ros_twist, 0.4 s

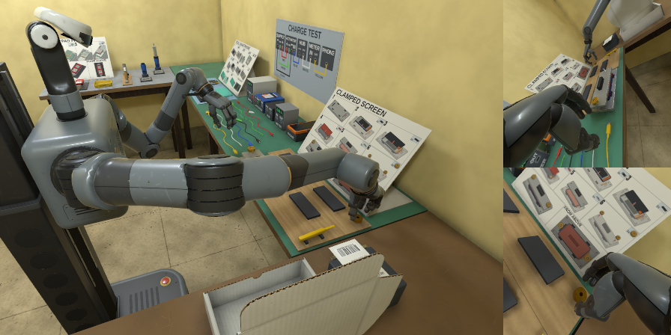R 738 -306 846, 0 1 -100, 93 36 0, 40, tips 17 18 124, 26 75 125, 6 75 124, -13 40 66. L 502 251 920, 18 -13 -97, -57 80 -21, 40, tips 17 -18 123, 26 -75 125, 6 -75 124, -13 -41 67. Base. Camera 228 -766 1398, 30 78 -55, 93 -36 0

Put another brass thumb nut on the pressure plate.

right_twist: {linear: {x: 0.002, y: 0.000, z: -0.049}, angular: {x: 0.00, y: 0.00, z: 0.00}}
right_gripper: {position: 0.040}
right_thumb: {thumb_x: 0.000, thumb_y: 0.000, thumb_z: 0.000}
right_index: {index_x: 0.000, index_y: 0.000, index_z: 0.000}
right_middle: {middle_x: 0.000, middle_y: 0.000, middle_z: 0.000}
right_ring: {ring_x: 0.000, ring_y: 0.000, ring_z: 0.000}
left_twist: {linear: {x: 0.000, y: 0.000, z: 0.000}, angular: {x: 0.00, y: 0.00, z: 0.00}}
left_gripper: {position: 0.040}
left_thumb: {thumb_x: 0.000, thumb_y: 0.000, thumb_z: 0.000}
left_index: {index_x: 0.000, index_y: 0.000, index_z: 0.000}
left_middle: {middle_x: 0.000, middle_y: 0.000, middle_z: 0.000}
left_ring: {ring_x: 0.000, ring_y: 0.000, ring_z: 0.000}
cmd_vel: {linear: {x: 0.000, y: 0.000}, angular: {z: 0.000}}
